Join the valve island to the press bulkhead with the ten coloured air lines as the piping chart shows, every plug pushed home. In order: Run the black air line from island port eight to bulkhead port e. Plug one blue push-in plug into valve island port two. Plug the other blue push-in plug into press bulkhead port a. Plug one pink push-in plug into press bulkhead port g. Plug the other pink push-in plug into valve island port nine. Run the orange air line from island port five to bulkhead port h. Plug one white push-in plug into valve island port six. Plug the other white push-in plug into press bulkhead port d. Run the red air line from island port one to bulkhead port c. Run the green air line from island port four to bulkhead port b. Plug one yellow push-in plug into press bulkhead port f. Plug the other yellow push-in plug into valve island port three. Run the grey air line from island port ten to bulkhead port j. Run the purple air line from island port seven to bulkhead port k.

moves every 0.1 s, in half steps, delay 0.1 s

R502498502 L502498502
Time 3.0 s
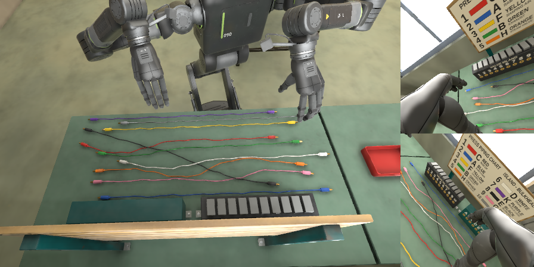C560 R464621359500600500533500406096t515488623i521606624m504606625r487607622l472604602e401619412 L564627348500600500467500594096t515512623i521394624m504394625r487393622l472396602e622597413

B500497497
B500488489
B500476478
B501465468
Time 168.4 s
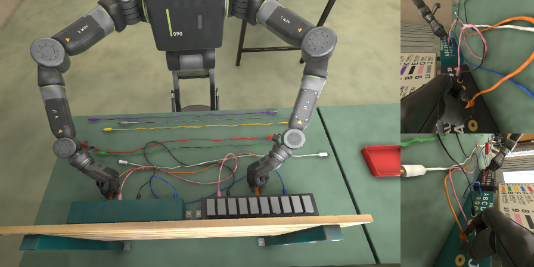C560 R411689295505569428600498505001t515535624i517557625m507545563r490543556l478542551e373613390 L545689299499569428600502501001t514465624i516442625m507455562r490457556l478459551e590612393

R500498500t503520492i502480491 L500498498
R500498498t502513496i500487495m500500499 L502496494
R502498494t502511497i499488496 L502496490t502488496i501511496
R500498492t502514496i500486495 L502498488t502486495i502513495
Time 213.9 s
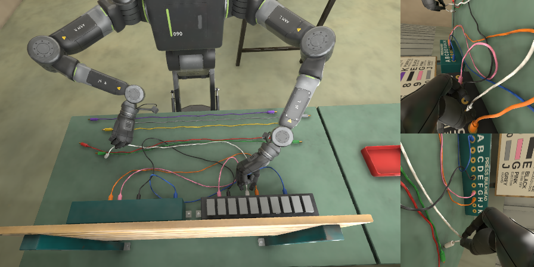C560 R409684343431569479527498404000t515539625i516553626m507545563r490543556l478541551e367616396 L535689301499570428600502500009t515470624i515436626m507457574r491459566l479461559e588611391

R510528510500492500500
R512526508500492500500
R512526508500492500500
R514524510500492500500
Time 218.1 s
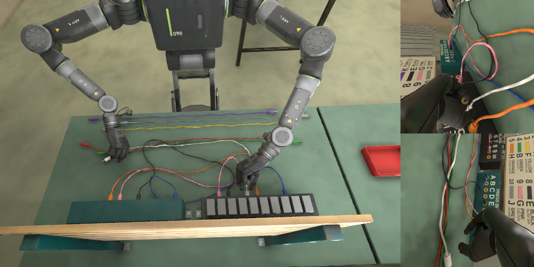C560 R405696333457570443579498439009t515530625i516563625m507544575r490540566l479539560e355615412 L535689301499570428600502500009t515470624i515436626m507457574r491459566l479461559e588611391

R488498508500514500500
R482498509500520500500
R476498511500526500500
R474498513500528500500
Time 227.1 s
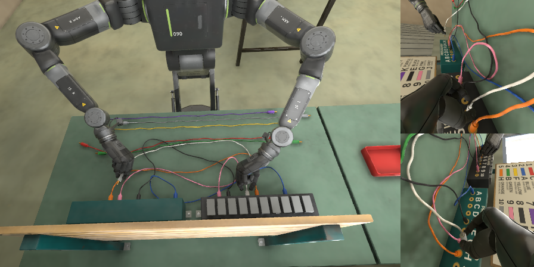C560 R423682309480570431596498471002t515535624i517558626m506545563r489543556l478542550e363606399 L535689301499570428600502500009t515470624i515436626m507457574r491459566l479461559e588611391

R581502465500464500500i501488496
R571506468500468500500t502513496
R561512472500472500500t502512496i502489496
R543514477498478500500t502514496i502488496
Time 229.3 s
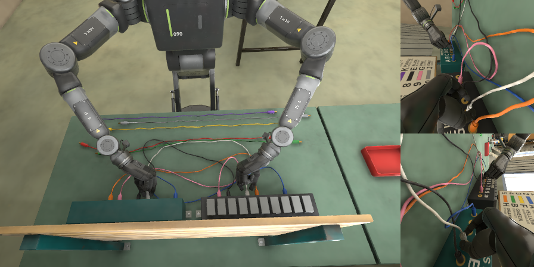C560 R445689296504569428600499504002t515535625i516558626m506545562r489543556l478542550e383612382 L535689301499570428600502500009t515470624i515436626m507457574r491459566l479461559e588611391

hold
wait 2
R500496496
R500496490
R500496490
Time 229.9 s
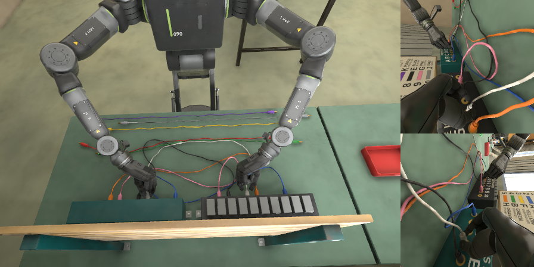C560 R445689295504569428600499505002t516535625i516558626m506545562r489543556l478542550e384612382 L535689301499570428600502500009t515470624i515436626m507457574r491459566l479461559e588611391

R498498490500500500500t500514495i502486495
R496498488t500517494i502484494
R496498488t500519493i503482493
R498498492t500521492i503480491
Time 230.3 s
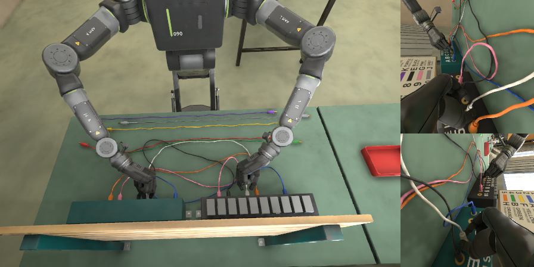C560 R445689294505570428600498505002t516535624i516558625m506545562r489543556l478542550e385612381 L535689301499569428600502500009t515470624i515436626m507457574r491459566l479461559e588611391

Rt501523491i504477490
Rt501524490
hold
hold
R498496500t500521492i504479491
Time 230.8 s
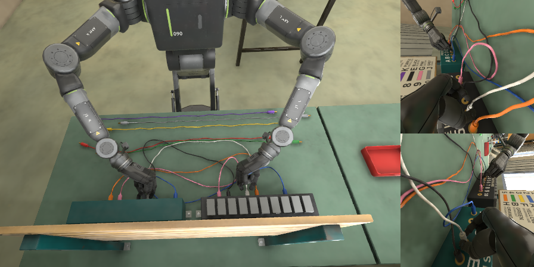C560 R445689294505570428600498505001t516535624i516558625m506545562r489543556l478542550e386612380 L535689301499569428600502500009t515470624i515436626m507457574r491459566l479461559e588611391

R500498504t500515495i503485495
Rt500505498i501495498
Rt501500500i500501500
Rt500499500
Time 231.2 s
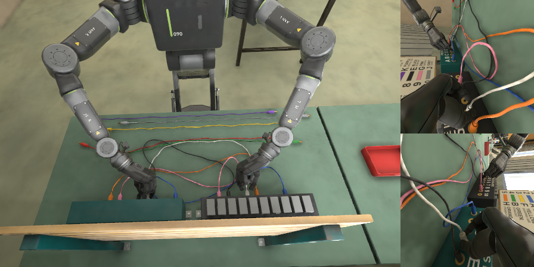C560 R445689294504569428600499505003t516534624i516558625m506545562r489543556l478542550e385612381 L535689301499570428600502500009t515470624i515436626m507457574r491459566l479461559e588611391

Rt500499500i499502500
Rt500498500
Rt500497500i499503500
hold
Ri500502500m500500502r500499502l500499501
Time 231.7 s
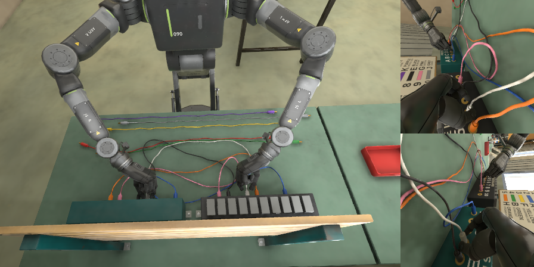C560 R445689294504569428600499505008t516531625i515562626m506545562r489543556l478542550e385612381 L535689301499570428600502500009t515470624i515436626m507457574r491459566l479461559e588611391

Ri500501500m500499507r501496504l501498505
R500496506t499500500i500501500m500499505r500499505l500499504
R497500528m500499507r500499503l501498504
R496502548t499504500i500496500m500500507r500500507l501499506
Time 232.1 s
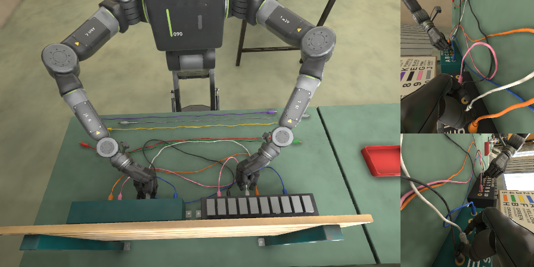C560 R445689294504569428600499505009t515530625i515564626m507544567r490541560l478540554e385612381 L535689301499570428600502500009t515470624i515436626m507457574r491459566l479461559e588611391

R497502540t500506500i501494500l501499505
Ri501494500
R500498500t500505500i501494500r500500501
Rt500505500i501494500
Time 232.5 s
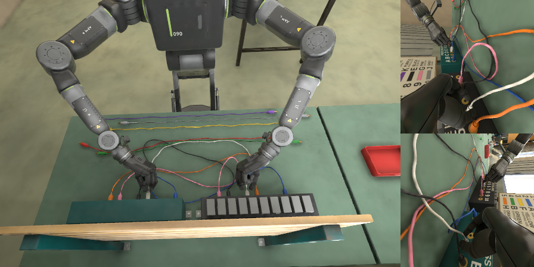C560 R445690301504569428600499505001t515535625i516558626m507544574r490540566l479539560e380612384 L535689301499569428600502500009t515470624i515436626m507457574r491459566l479461559e588611392

R500498498t500505500i501494500
R498498498t500505500i501494499
R498496494t500507499i501493498
R498496488t500508499i500497499
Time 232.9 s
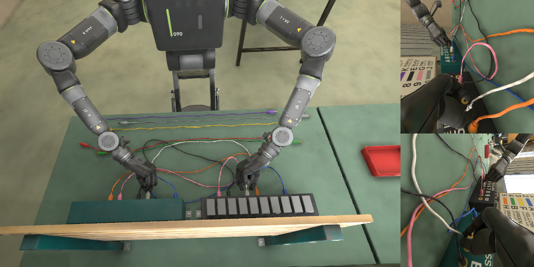C560 R445690300504569428600499505000t516539625i517554626m507544574r490540566l479539560e381612384 L535689301499569428600502500009t515470624i515436626m507457574r491459566l479461559e588611391

R499494482t500506498i501493498
R499494480t500510496i501487496m500500498r500500498l500500498
R497492476t500515494i503481493m500500497r500500497
R497494476t499516494i503481493m500500497l501500497
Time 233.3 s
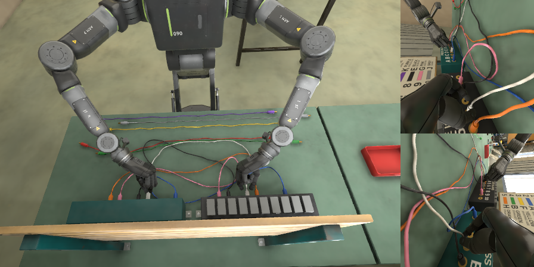C560 R445690299505570429600498505000t518540625i517554626m507544573r490540565l479539559e382612383 L535689301499569428600502500009t515470624i515436626m507457574r491459566l479461559e588611391

R495494474m500500497r500500497
R497498476m500500497r500500497l501501497
R497498478i491486494m500500497
Rm500500497r500500497l500500498
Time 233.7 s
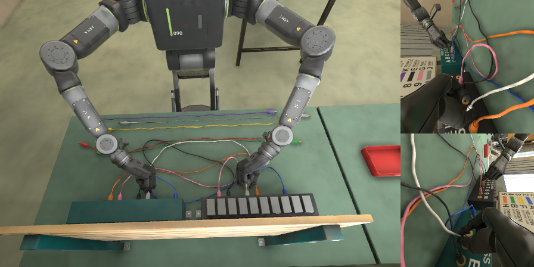C560 R445689297505570429600498505000t524540625i528551626m507544569r490540561l479540556e383612382 L535689302499569428600502500009t515470624i515436626m507457574r491459566l479461559e588611391

Rm500500497l500500498
Ri499480492m500500497r500501497l500500498
Rm500500497l500501498
Rm500500497r500501498l500501498
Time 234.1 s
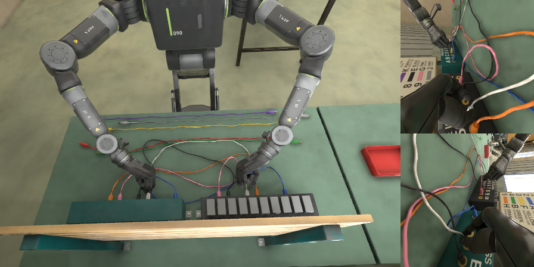C560 R445690298505570429600498506000t519542624i519555627m507544565r490541558l479540553e383612382 L535689302499569428600502500009t515470624i515436626m507457574r491459566l479461559e588611391

R497492474m500501498
Rr499501499l500501499
R499492472
hold
R499494472r500501499
R499496472
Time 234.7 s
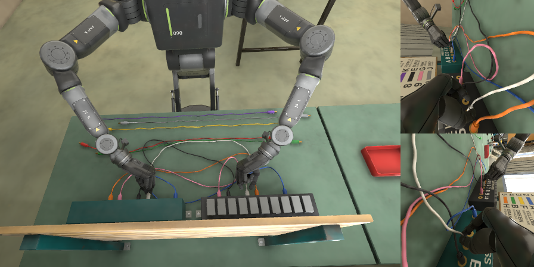C560 R445690298505571429600498506000t519542624i519555627m507545563r490542557l478541551e384612382 L535689302499569428600502500009t515470624i515436626m507457574r491459566l479461559e588611391

R497496472
R497498480
R497494480
hold
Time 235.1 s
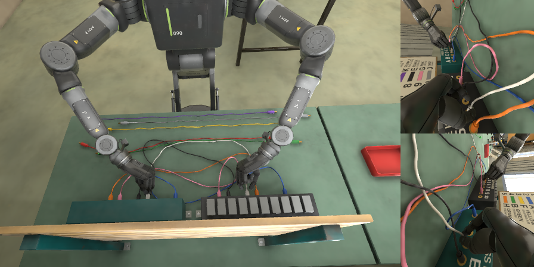C560 R445689297505570429600498505000t519542624i519555627m507545563r490543556l478542551e384612382 L535689302499569428600502500009t515470624i515436626m507457574r491459566l479461559e588611391

hold
R500498496t497513495i500482493
R502498512t497512495
R504500514i500483494
Rt498511496
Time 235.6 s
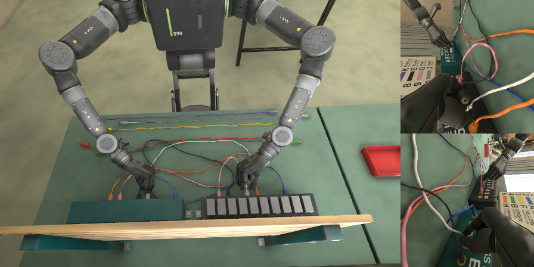C560 R445689298504570428600499505000t518543624i517556627m507545563r490543556l478542551e382612383 L535689301499570428600502500009t515470624i515436626m507457574r491459566l479461559e588611391

Rt498507498i501488496
Rt499509497i502487496
Rt499510497i502486496
Rt499508497i502488496m500500501r500500501
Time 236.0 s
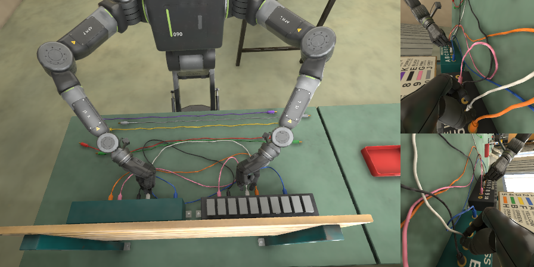C560 R445690298504569428600499505000t517541625i516555626m507545563r490543556l478542551e381612383 L535689301499570428600502500009t515470624i515436626m507457574r491459566l479461559e588611391

R502496504t499500499i501496498m500499505r500499504l501498502
R502496504t499491500i500505499m500500506r500497505l501498506
R502496504t498488501i499507499m500498508r500499505l500499505
Rt499489500i499509499m500499506l500499503
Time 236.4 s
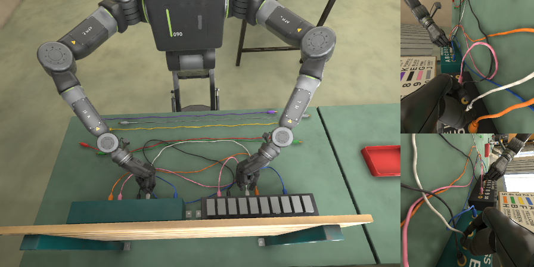C560 R445690298504569428600499505000t516539624i516556626m507544567r490541559l479540554e381612383 L535689301499570428600502500009t515470624i515436626m507457574r491459566l479461559e588611391

Rt499494500i499506500r500500502l500500502
Rt500498500i500502500m500500502r500500502
Rr500500502l500500502
Rr500500502
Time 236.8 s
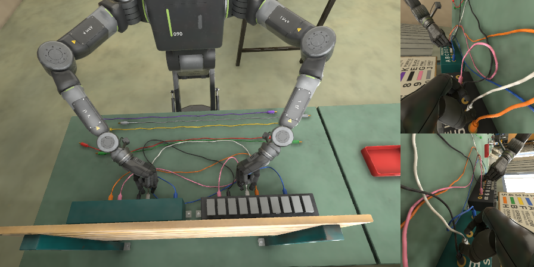C560 R445689299504569428600499505010t515529624i515564625m507543573r490541563l478539557e381612383 L535689301499569428600502500009t515470624i515436626m507457574r491459566l479461559e588611392

R500494502t500501500r500500502l500500502 L500494504500498500500
R500488506500504500500 L500488506
R498480510500508500500l501500501 L500480510500494500500
R496474514500512500500 L500474514500490500500
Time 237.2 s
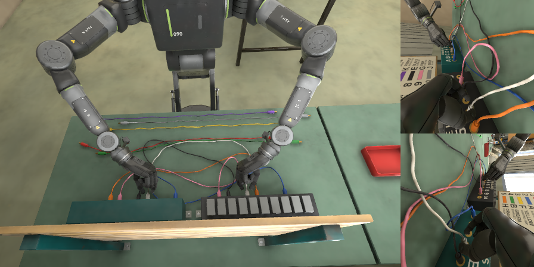C560 R445688299502569428600499502009t515530625i515564625m507543574r490541566l478539560e380610384 L535688302500570428600502503009t515470624i515436626m507457574r491459566l479461559e589609392

R489472520500518500500 L503472520500484500500
R481474527500526500500 L507472526500480500500
R469480531500530500500 L513480532500476500500
R459486535498534500500 L517488537498474500500
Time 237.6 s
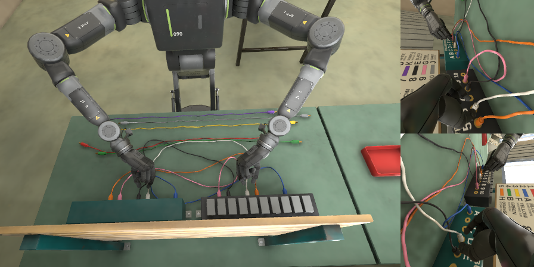C560 R441683303492569428599499488009t515530625i515564625m507543574r490541566l479539560e377607386 L537683306509570429599502514009t515470624i515436626m507457574r491459566l479461559e593606395

R451494538500536500500 L521496541500472500500
R447498538500536500500e465506533 L521498541500472500500
R447498536500536500500e471506529 L521498541500470500500
R447498538500538500500e473508529 L523500541500470498500
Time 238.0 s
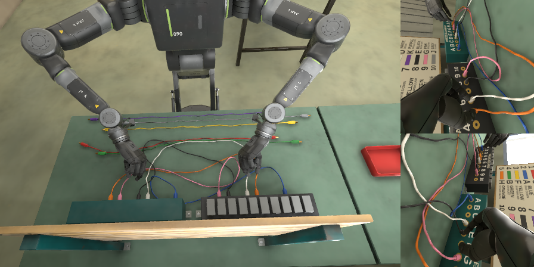C560 R430682311474569432593498463009t515530625i515564625m507543574r490541566l479539560e369607393 L541682314523570432594502534009t515470624i515436626m507457574r491459566l479461559e599608402

R447498538500538500500e475506527 L523498539500470500500
R447498536500538500500 L523496539500472500500
R449500536500536500500 L523498541500472500500
R449498536500536500500 L521496539498470500500
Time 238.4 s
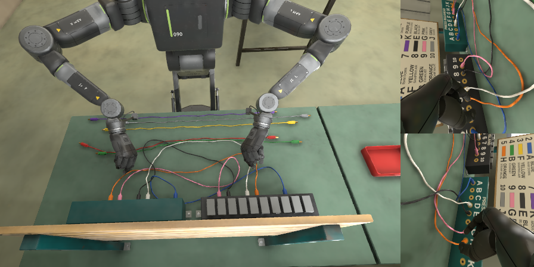C560 R417682319456570443577498437009t515530625i515564625m507543574r490541566l479539560e362609400 L547682323538570439583502555009t515470624i515436626m507457574r491459566l479461559e605612409

R447498536500538502500 L521500539500470500500
R447498536500538502500 L521500539500470500500
R445498536500536500500 L523498539500470498500
R445498534500536500500 L525498541500472498500
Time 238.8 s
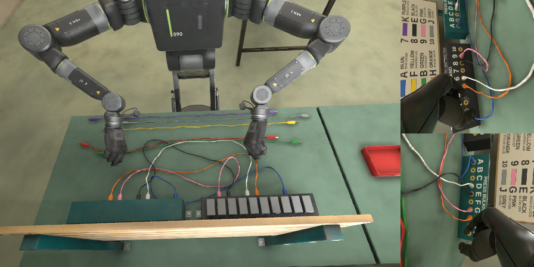C560 R405682327442570457558498418009t515530625i515564625m507543574r490541566l479539560e359611405 L552682332551569449569502572009t515470624i515436626m507457574r491459566l479461559e606615411

R447498534500538500500e494498510 L523498539500472500500
R447498536500538502500 L523498539500470500500
R447498534500538502500 L523498537500470500500
R445502534500538500500 L523502537500470498500
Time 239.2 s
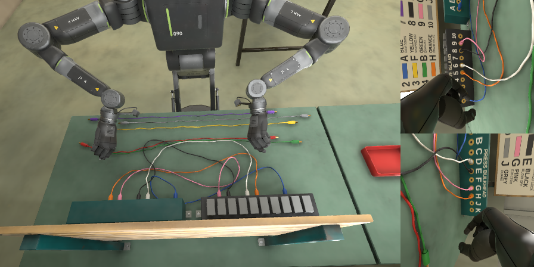C560 R393682335433569474534498406009t515530625i515564625m507543574r490541566l479539560e357611407 L558682340560570461553502585009t515470624i515436626m507457574r491459566l479461559e607617412

R445506534500538500500 L523506537500470498500
R445512534500536500500 L523512537500472500500
R447518532500536502500 L523520537500472500500
R447526530500538502500e502506496 L523526535500470500500
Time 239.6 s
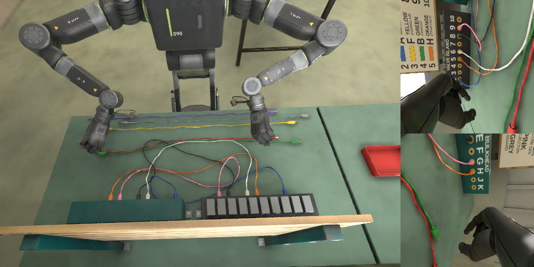C560 R382684342429570490511498401009t515530625i515564625m507543574r490541566l479539560e356613409 L562684347566569472536503593009t515470624i515436626m507457574r491459566l479461559e606619412

R447530530500538500500 L523532535500470500500
R447532530500538500500 L525534535502470500500e488518490
R451532530502534500500 L521532533502472498500
R457528527500530500500 L519526527500476498500
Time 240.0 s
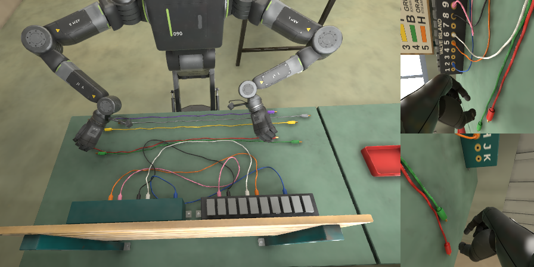C560 R371691349429570510484498401009t515530625i515564625m507543574r490541566l479539560e356615410 L567691355571570487516502599009t515470624i515436626m507457574r491459566l479461559e605623411

R465520521500524500500 L515522523500482500500
R475512515500516502500 L511514516500486500500
R488506508500510502500 L506508510500492500500
R496502504500504500500
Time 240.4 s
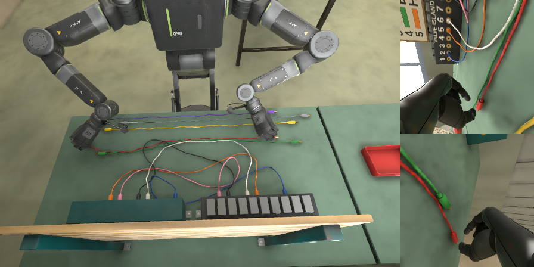C560 R364695353431569521469498405009t515530625i515564625m507543574r490541566l479539560e356617410 L570695360572569496503502600009t515470624i515436626m507457574r491459566l479461559e603627410

hold
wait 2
L502498500
L502500500
L502500500
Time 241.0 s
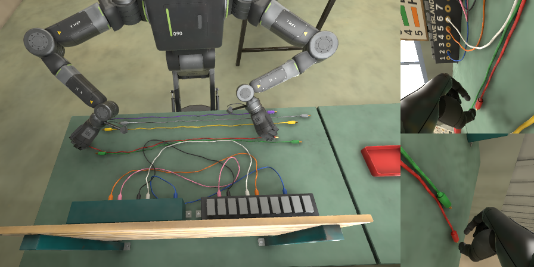C560 R364696353431569522468498405009t515530625i515564625m507543574r490541566l479539560e356617410 L570696360572569497503502600009t515470624i515436626m507457574r491459566l479461559e603627410

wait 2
R500508500 L500506500500498500500
R500516500500502500500 L500516500500496500500
R500520500 L502520500
R500518500 L502520500
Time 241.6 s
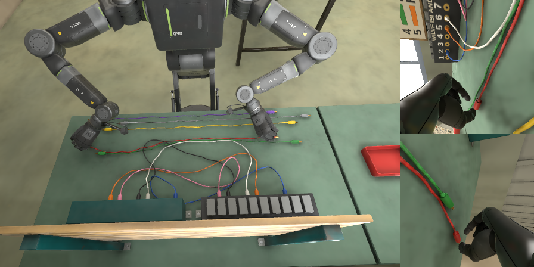C560 R364698353432569522467498406009t515530625i515564625m507543574r490541566l479539560e357618409 L570697359572569498501502600009t515470624i515436626m507457574r491459566l479461559e602628410

R502516500 L500516502
R502512502 L500510502
L502506502
R500500502t500503500i500497500 Lt500498500i501503500
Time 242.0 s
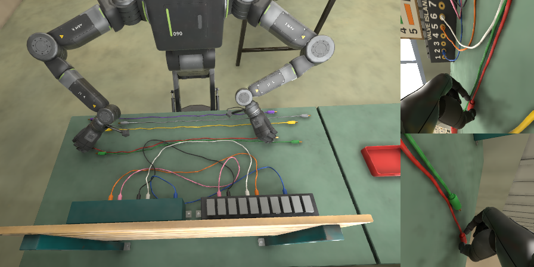C560 R364701353432569522467498406009t515530625i515564625m507543574r490541566l479539560e358620408 L570701359572569498501502600009t515470624i515436626m507457574r491459566l479461559e602630409

R500500502t500505500i500495500 L500502502t500496500i501505500
R500502500t500506500i500495500 Li501506500
Rt501506500i501495500 Lt500496500i500506500
Rt501502499i500498499 Lt501496500i501507499
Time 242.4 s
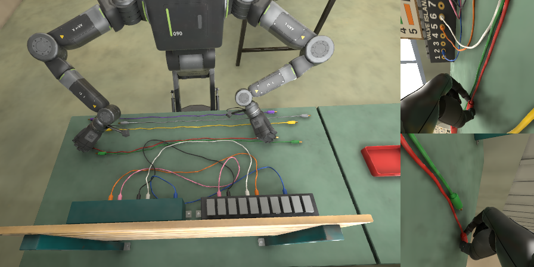C560 R364702353432569522467498406004t514533625i515560626m507543574r490541566l479539560e358620408 L570701359572569498501502600005t515468624i516439626m507457574r491459566l479461559e601630409

Rt502508497i501492497r500500499l500500499 Lt500498500i500504499
Rt502514495i502486495m500500497r500500497l500500497 Lt501495498i501508497m500500499r500500499
R502500502t503517494i503482494 Lt502488496i503514495m500500497r499500497l500499498
Rm500500497r500500497l501500497 Lt502483494i503519493l501500497
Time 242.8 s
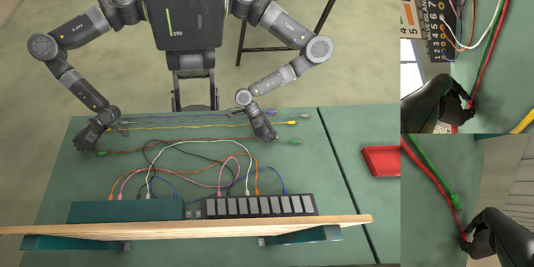C560 R364702353431569522467497406001t514535624i516560625m507543573r490541565l479539559e358620408 L570701359572569498501502600003t514467624i516441626m507457574r491459566l479461559e601630409

Rm500500497r500500497l501501497 Li503517493m500500497r500500497l501499497
Ri503483493m500500497 Li503517493m500500497r500500497l501499497
R502498502t502521492i504478490m500500497r500500497l500500498 L502498500t503478492i504522491m500500497
R502494500t503522491i505477489m500500497l500500498 L500494498t503477491i504523490m500500497r500500497l500500498
